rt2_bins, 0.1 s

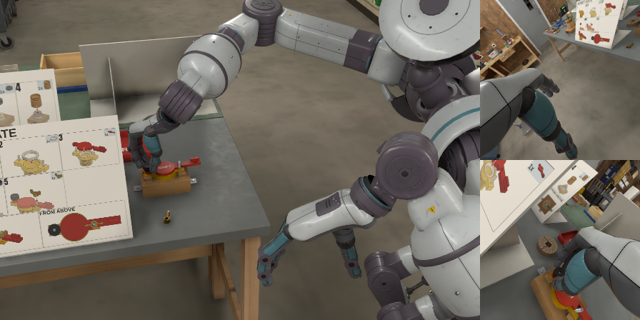R 837 -93 83, 2 -1 -100, 73 -68 3, 21, tips 21 37 153, 34 78 155, 9 79 154. L 480 496 265, 0 0 -100, -100 0 0, 119, tips 21 14 152, 30 -130 154, 6 -130 154. Base. Camera 606 1170 925, -1 -83 -55, -100 1 0

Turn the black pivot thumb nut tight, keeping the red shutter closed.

0 128 128 128 128 128 142 203 128 126 128 128 130 128 128 130 128 128 128 128 128 128 128 0 128 128 128 128 128 128 128 128 128 128 128 128
